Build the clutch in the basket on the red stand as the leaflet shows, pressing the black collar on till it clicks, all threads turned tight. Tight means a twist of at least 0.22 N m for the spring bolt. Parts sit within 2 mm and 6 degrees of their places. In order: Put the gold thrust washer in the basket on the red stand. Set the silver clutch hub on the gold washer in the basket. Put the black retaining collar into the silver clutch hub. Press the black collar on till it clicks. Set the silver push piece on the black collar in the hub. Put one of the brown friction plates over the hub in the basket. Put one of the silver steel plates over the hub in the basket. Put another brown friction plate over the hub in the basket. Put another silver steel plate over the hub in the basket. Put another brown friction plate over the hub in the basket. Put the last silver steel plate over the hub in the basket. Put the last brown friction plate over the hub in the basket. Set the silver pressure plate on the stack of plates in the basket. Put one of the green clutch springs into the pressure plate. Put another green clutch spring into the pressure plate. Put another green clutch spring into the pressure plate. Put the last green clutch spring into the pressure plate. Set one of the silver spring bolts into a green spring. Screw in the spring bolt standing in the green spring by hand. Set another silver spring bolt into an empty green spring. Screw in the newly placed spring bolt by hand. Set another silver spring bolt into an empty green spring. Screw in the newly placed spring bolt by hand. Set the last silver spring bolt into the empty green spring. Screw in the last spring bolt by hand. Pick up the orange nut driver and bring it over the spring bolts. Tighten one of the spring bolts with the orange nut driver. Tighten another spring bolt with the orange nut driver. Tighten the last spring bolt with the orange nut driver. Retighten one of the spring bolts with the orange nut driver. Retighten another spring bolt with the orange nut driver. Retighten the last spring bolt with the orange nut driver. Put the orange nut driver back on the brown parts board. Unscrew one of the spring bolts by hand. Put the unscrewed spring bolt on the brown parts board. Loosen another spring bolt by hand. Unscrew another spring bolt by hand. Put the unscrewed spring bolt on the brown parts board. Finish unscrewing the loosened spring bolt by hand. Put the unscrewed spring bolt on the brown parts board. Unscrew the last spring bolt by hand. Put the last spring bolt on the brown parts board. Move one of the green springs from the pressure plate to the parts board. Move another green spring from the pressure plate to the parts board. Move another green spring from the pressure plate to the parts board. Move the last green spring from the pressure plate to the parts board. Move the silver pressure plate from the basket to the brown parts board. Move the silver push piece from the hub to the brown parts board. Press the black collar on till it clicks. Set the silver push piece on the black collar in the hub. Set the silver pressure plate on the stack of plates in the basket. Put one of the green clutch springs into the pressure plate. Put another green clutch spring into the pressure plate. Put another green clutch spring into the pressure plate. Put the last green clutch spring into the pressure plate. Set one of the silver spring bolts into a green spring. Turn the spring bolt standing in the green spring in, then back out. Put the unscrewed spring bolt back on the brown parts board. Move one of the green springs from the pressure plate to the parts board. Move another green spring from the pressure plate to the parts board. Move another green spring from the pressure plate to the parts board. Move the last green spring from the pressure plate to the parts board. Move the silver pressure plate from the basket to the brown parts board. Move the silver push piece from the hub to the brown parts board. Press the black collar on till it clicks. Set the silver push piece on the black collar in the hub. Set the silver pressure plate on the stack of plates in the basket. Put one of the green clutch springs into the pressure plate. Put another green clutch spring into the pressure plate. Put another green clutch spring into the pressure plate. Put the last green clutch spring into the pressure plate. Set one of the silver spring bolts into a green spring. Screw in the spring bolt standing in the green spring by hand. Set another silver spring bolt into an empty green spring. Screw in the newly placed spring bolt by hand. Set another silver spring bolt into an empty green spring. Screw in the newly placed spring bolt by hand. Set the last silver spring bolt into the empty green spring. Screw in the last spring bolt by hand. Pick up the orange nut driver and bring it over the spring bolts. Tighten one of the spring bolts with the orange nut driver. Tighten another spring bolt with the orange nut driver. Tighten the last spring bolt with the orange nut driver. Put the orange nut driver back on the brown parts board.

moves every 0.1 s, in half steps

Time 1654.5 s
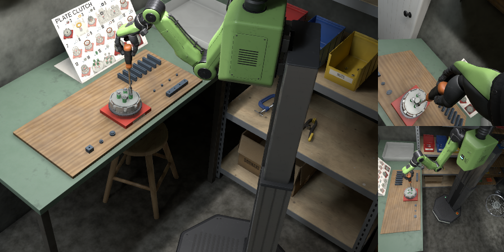C543 R456781656501600504407500536023t515526624i524563625m506565625r490544555e530784642

R500504500506490498500
R500506500508486496500
R500506500510482495500
R500506500512480495500
R500506500512480495500
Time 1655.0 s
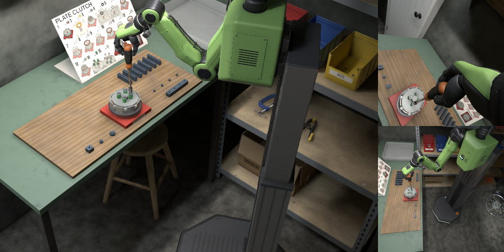C543 R456781656503599513403500523023t516526624i524563625m506565625r490544555e530784641

R500506500512480495500
R500506500514480497500
R502506502514480497500
R502506502514480497500
R502508502514480497500
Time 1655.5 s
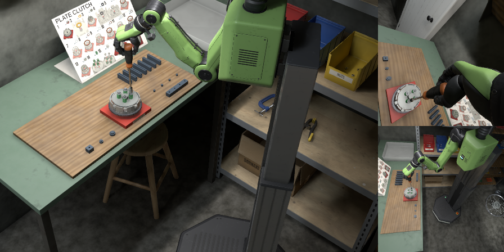C543 R456781656502597525400500506023t515526624i524563625m506565625r490544555e530785640

R502508500514480499500
R502508502514480499500
R502508502514482499500
R502508502512484499500
R500508502510488499500
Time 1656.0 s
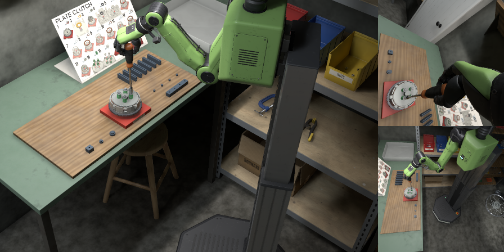C543 R456781656497593535400500491024t516525624i524563625m507565626r490544555e532786638

hold
hold
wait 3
R502504502
R502500502
R500498502
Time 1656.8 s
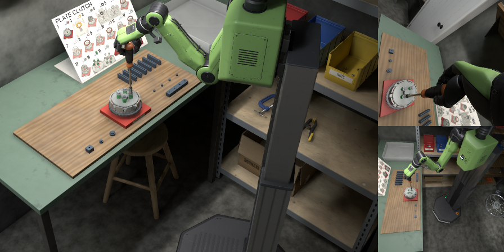C543 R457781656496593536401500489024t516525624i524563625m507565625r490544555e533786638

R498498502
R500498502t500516496i498492497
hold
hold
R500498500
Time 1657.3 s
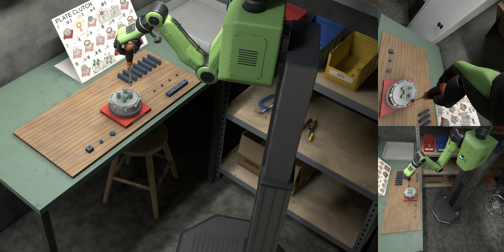C543 R457781657497593537401501489024t516525624i523563624m507565625r490544555e532786638

hold
hold
R500498498
R500498496500498500500
R500496494
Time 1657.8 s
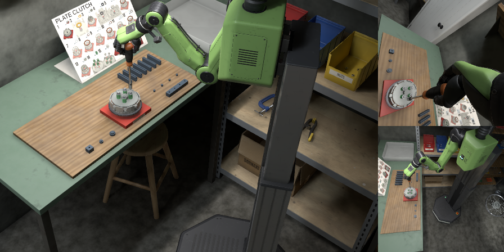C543 R456781656496593537401501488024t516525624i523563624m507565625r490544555e532786638

R502496494500498500500
hold
Rt499516496i499492498
R500500500
hold
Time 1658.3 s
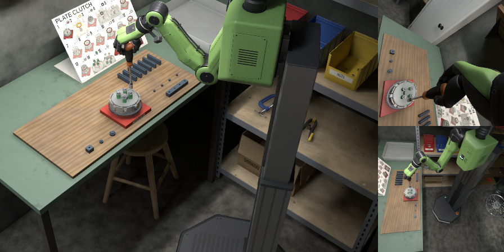C543 R457780656496593536401501488024t515525624i523563625m507566625r490544555e532786638

hold
hold
R500500500498502500500
R500500500496504500500
R498498500494508500500
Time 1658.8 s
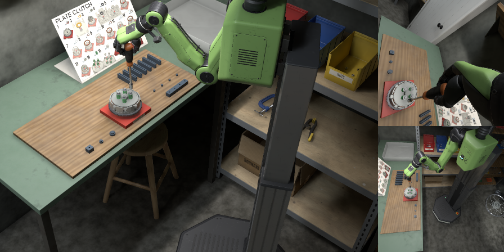C543 R456780656497594535401500490024t515525624i523563625m507566625r490544555e532786638

R498498498492510498500
R498500498492510498500
R498500498492510498500
R500500500494508500500
R500498500496506500500
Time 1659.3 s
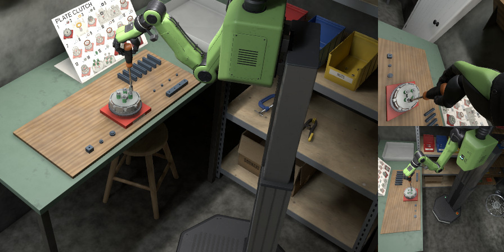C543 R456781655500596529400501498024t515525624i523563625m507566625r490544555e530785638

R500498500498504500500
hold
hold
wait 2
R500496500
R500494500
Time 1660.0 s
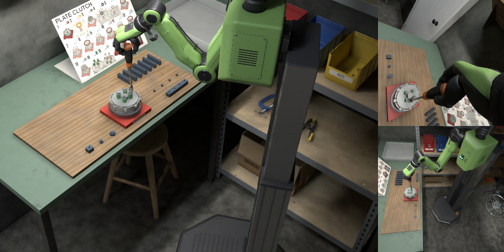C543 R456780655500596528400501499024t515525624i523563625m507566625r490544555e530785638

hold
R500498498
hold
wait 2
R502500496500498500500
R502500492502494500500
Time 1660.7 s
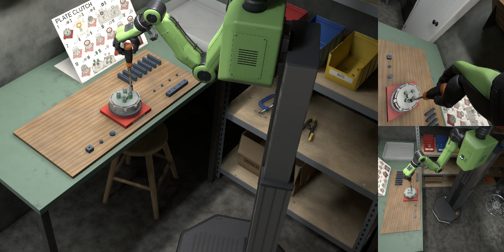C543 R456780655500596528400501498024t515525624i523563625m507566625r490544555e529785638

R501500490504492502500
R499500488504490502500i499493498m499492497
R501502490504492500500
R501502490502492500500
hold
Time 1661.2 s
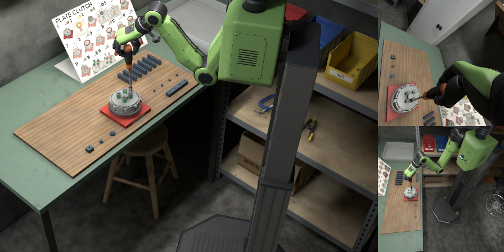C543 R456780652497595531400500491024t515526624i523563625m506566625r490544555e530786636

hold
hold
hold
hold
R500502500
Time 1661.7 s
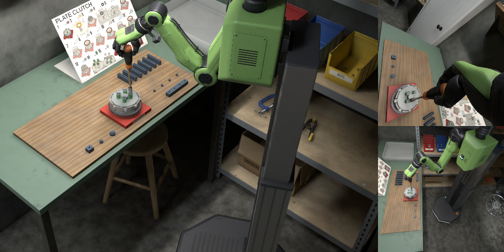C543 R456780652497595531400500491024t515526624i523563625m506566625r490544555e530786635

R500504500
R500506500
R500506500
hold
hold
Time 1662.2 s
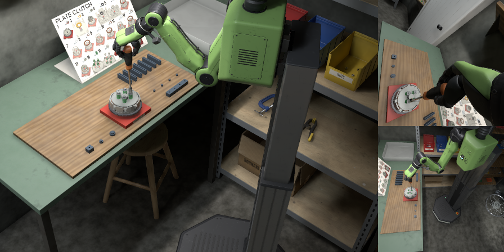C543 R456781652497595531400500491024t514526624i523563625m506566625r490544555e531786635

hold
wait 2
R502502502504496500500
R502502504506494502500
R502502504510490501500
R502502506512488501500
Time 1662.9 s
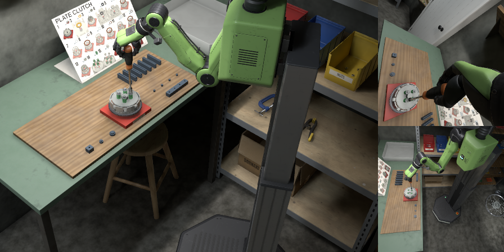C543 R456781653495594534401500487024t514526624i523563625m506566625r490544555e532786635

R502502506512488503500
R502504506512488503500
R502504506512488503500
R502502506514488503500
R502500506514488505500
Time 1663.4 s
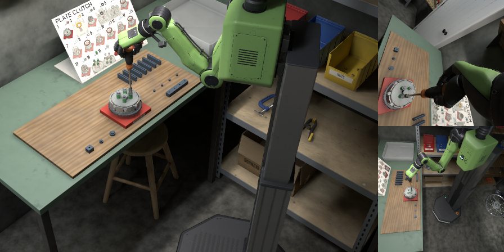C543 R457782654489589544403499476024t514526624i523563625m506566625r490544555e536788635

R502500506514490505500
R502500506512492505500
R502500504510494503500
R502500502506496502500
hold
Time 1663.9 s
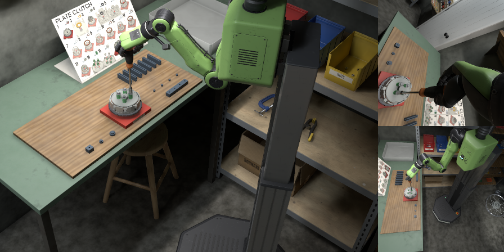C543 R457782656482585550405498469024t514526624i523563625m506566625r490544555e540789634

hold
R500498502
hold
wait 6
R500504502
R500508502
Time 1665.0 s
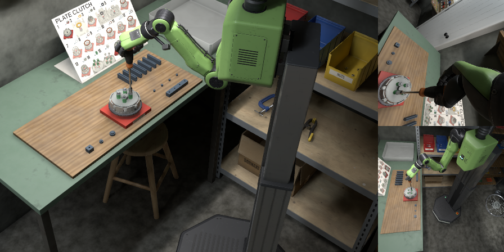C543 R457782656482585550405498469024t514526624i523563625m506566625r490544555e540789635

hold
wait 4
Rt501525492i499488496m500487494r500499501
Rt503538484i498482493m499480490
Rt504540483i498481493
Rm498480490
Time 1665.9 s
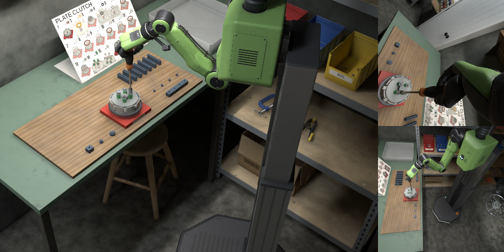C543 R457783656482585550405498469022t514526624i524563624m507565625r490543556e541789634

R500500502498502500500i497481493
R500500502494506498500
R498498502490510497500
R496498504488514497500
R496498504488516497500
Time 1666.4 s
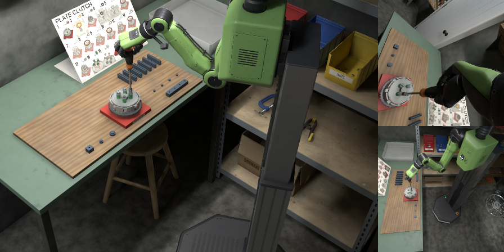C543 R457783656487588546403498475022t514527624i523563625m504565625r490543556e538788636

R498498502486516497500
R498498502486516497500
R498498502486516499500
R498498502488518499500
R498498502486518499500
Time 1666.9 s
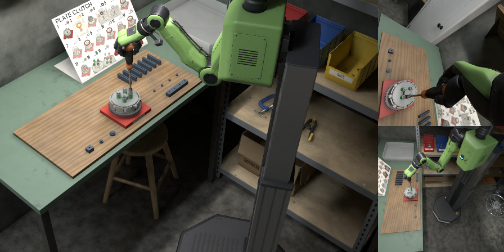C543 R457783656495593536401499490022t514527624i523563625m504565625r490543556e535787638

R498498502486518499500
R498500500488518501500
R498500500488516501500
R498498500488518501500
R498500500488518501500
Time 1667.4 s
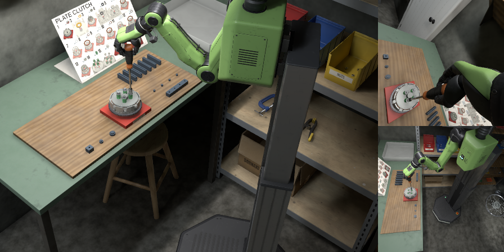C543 R456783657500597525400498506022t513526624i523562625m504565624r490543556e532786640

R498500500488518501500
R498500500488518501500
R498500500488518501500
R498500498490514503500
R498500498492510502500
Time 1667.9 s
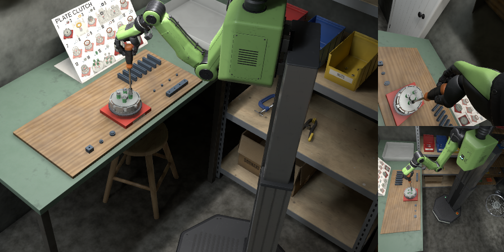C543 R456783657502599516402499521022t513526624i523562625m504564624r490543556e531785641

R500500498494506500500
hold
R498500496
hold
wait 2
R500500496496504500500
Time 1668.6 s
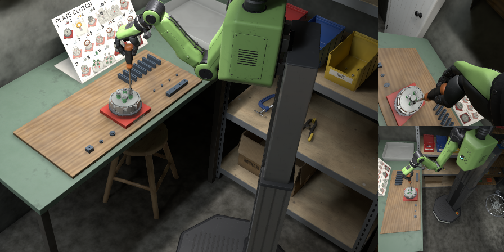C543 R456783657502599514403499523022t513526624i523562625m504564624r490543556e531785642

R500500498494508500500
R498500498492510500500
R498500498492512502500
R498500496490512503500t505540482m501482492r500500499
R500500496490512503500
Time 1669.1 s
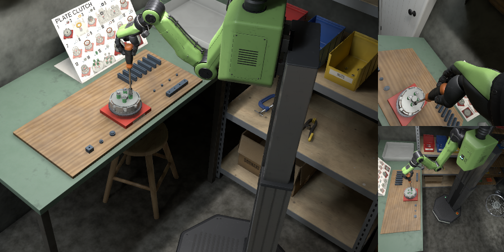C543 R456783657502600508405500532022t513526624i523561625m504564624r490543556e531784643

R500500498492512502500
R500500498492514502500
R500500496490514505500
R498500496490512505500
R500500496492510502500
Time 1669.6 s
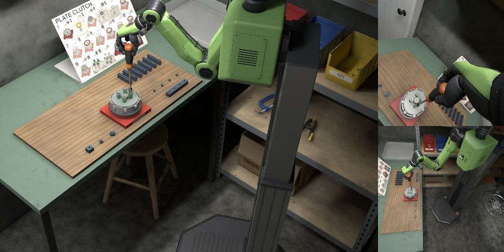C543 R456783657500600502409499543021t513526624i523562625m504564624r490543555e531784643

R500500496494508502500i498481492
R498500496496506502500
hold
hold
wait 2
R500502496496504500500
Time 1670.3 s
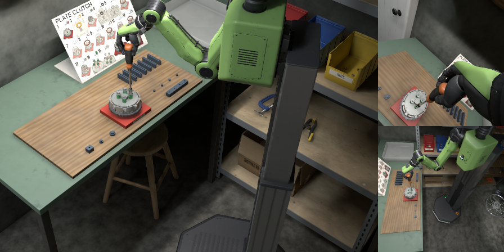C543 R456782658499600499411499546021t513526624i525561625m504564624r490543555e532784644

R500502496494508502500
R500502496490514505500t507541482m501482493
R500502496488518507500
R500502498486520509500
R500502498486520509500
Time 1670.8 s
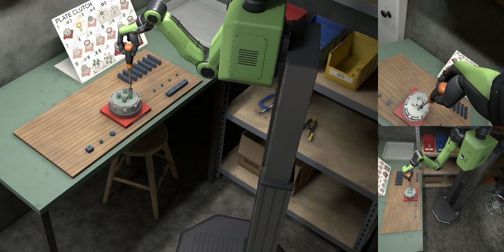C543 R456782658494600493418499557021t512526624i525560625m506565624r490543555e533785645

R500502498486520509500i495481491
R500502498486520509500
R500502498487520511500
R500502496489520513500t509541482i498481492
R502502498489518513500
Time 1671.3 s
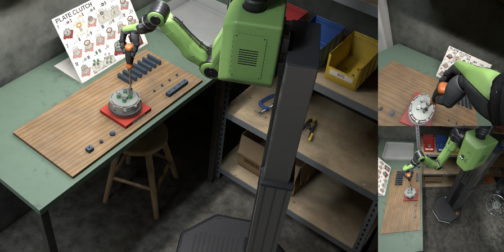C543 R457782658484597484429500571021t511526624i522561625m506565624r490543555e536785645

R502502498489518513500
R500502498489518515500
R500502498489518515500
R500502498491514513500
R500502496492510508500t509541481i498480491m499483494
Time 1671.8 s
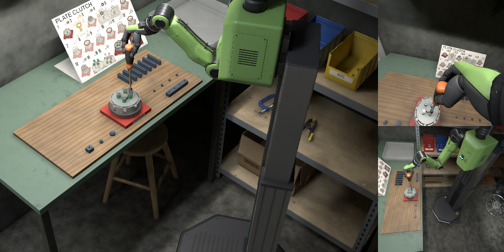C543 R457782658471593479440500580021t513527624i522562625m506564624r490543555e542787646

hold
R498502496
hold
hold
hold
R500502498496504504500
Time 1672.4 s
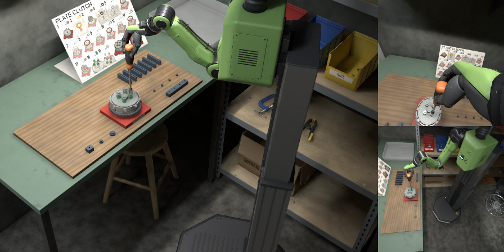C543 R457783658469593478442500581021t514527624i523562625m505564624r490543555e542787646

R500504498494506508500
R500504498493510512500
R502506498491512515500
R502506500489512517500
R502508500489512519500
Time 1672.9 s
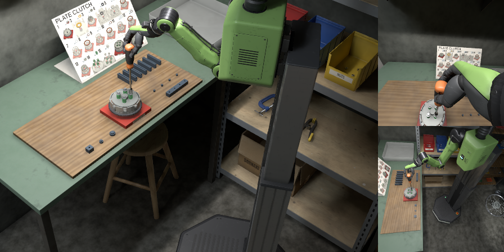C543 R457783658459588476449499586021t515527624i523562625m505564624r490543555e548788647

R500508500489512519500
R500508500489510519500
R502508500489508521500t505540481i497479490m500485495
R502508500489508521500
R502508500491506517500
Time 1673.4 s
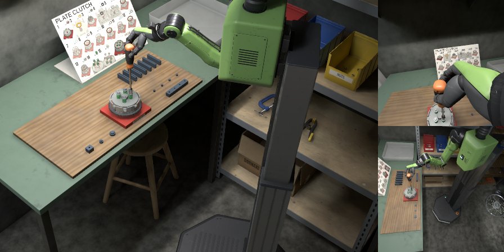C543 R457783658443578473457499590021t516527624i522563625m506564623r490543555e558788648

R502506500493504512500
R500506498
R498506498496502502500
Rt504540481m500486496
hold
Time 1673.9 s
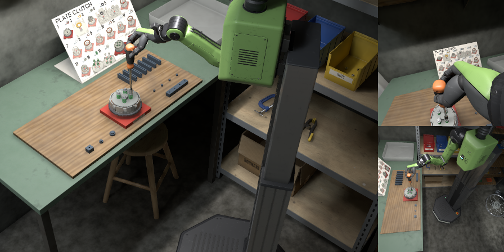C543 R458783658438574472459499591021t516527624i521563625m506564623r490543555e561788648

R498500500500500500500
hold
Rt503540482
hold
hold
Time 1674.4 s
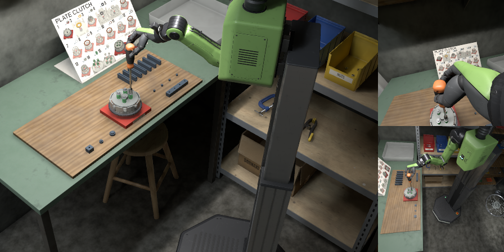C543 R458783658439574473459499591021t515527624i521563625m506564624r490543555e561788648

R500500500500500500500
hold
R498500500
hold
hold
Rt501523492i500487495m500491498
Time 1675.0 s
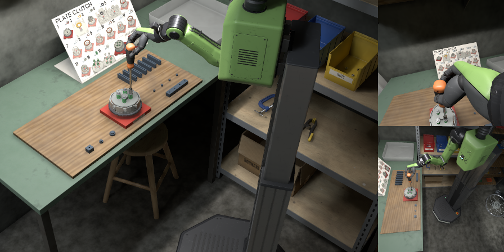C543 R458783658439575473459499591021t515527624i521563625m506564624r490543555e561788649

Rt500502500i500499500m500499500
Rt500499500i500501500m500501500
Rt500498500i499503500m500502500
Rt500498500i499504500m500504500
Rt500494499i500507500m500507500r500499502
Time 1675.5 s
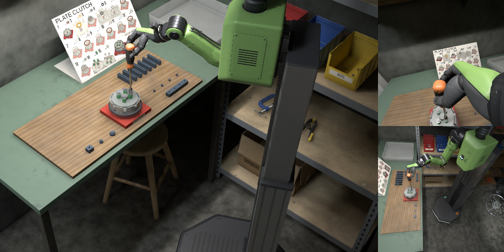C543 R458783658439574473459499591028t515524624i521566625m506567624r490543555e561788649

Rt500487499i501514500m500515500r500499505
Rt501490500i502512500m500511501r500499505
Rr500499505
Rr500499505
Ri501501500r500499505
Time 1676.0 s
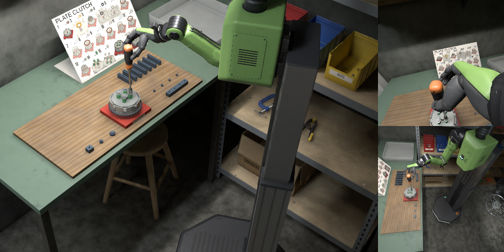C543 R458783658439574473459499591053t515512624i523580625m506580625r490541562e561788649

Rt500501500
R498502498
R496504498502498496500
R494506498505496490500
R494502498511492481500
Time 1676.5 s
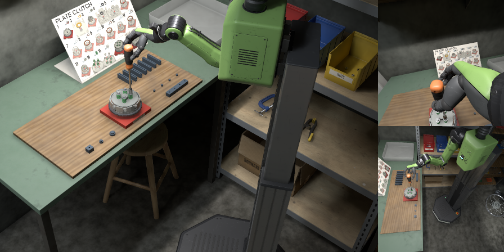C543 R457784658442577473457499590052t515513624i524580625m506581625r490540566e559788648

R494498496515488475500
R496494496516484471500
R496494496516480469500
R496496496516478471500
R494498498517476475500
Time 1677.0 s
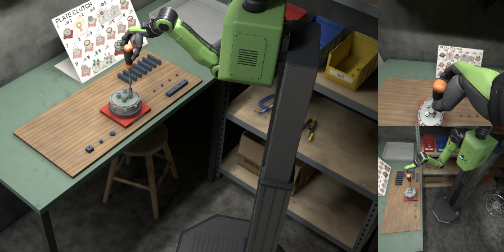C543 R457784658466591478444499583052t515513624i524580625m506580625r490540566e545787646

R496498498517474477500
R496496496517472479500
R496496496517470481500
R496498496517470483500
R496500496517468485500
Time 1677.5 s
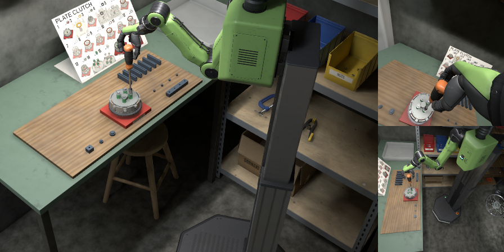C543 R457783657488598487425500566052t515513624i524580625m506580625r490540566e536785645

R496498496519468487500
R498500496519468487500
R498500496519468489500
R498500496520468491500
R498500496520468491500
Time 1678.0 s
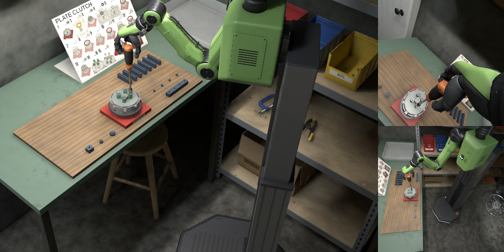C543 R457783657500600502409499542052t515513624i524580625m506580625r490540566e532785643

R500500494520466493500
R500500494520466493500
R500500494520468495500
R500500496520468497500
R502502496522468497500
